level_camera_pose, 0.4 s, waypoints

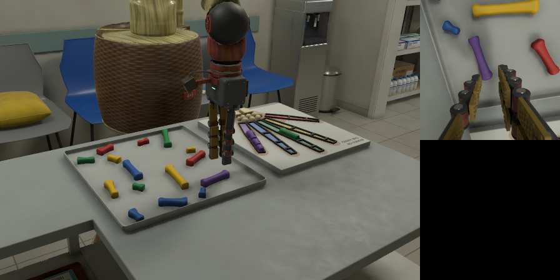R 37 405 850, 0 100 0, -44 0 90, 25. Base. Camera 1289, 1 40 91, 100 -2 0
R509601463500600500456500590025 B500500500

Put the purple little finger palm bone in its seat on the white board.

R506605457501600499434501575025
